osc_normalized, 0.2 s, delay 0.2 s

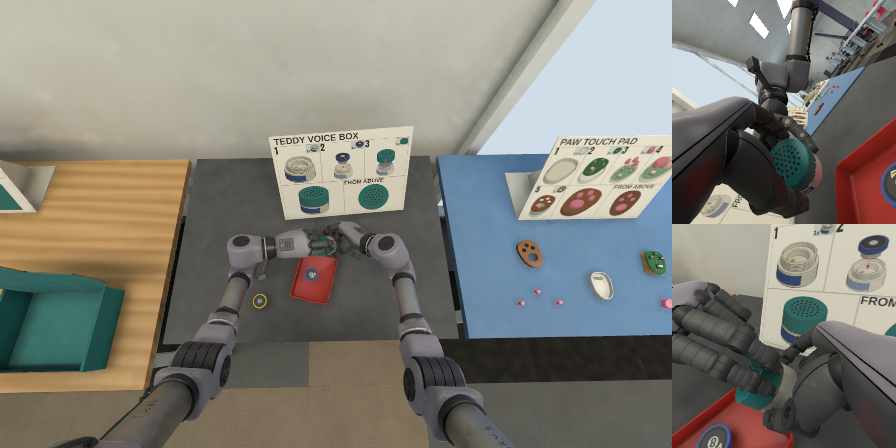R 475 43 85, -23 60 -76, 94 35 -1, 33, tips 14 13 124, 23 78 126, 5 45 63, -12 43 56, -28 40 51. L 458 73 105, 36 -58 -73, 5 79 -61, 66, tips 15 -6 125, 24 -87 126, 5 -87 125, -11 -40 66, -27 -38 59. Base. Camera 216 4 933, 36 3 -93, 8 -100 0

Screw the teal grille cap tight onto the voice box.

[-0.007, -0.005, -0.004, 0.050, -0.055, -0.088, 0.62, 0.000, 0.000, 0.000, 0.000, 0.000, 0.000, 0.000, 0.000, 0.000, 0.000, 0.000, 0.000, 0.000, 0.000, 0.000, 0.000, -0.003, -0.003, -0.245, 0.397, 0.485, -0.39, 0.000, 0.000, 0.000, 0.000, 0.000, 0.000, 0.000, 0.000, 0.000, 0.000, 0.000, 0.000, 0.000, 0.000, 0.000, 0.000, 0.000, 0.000]
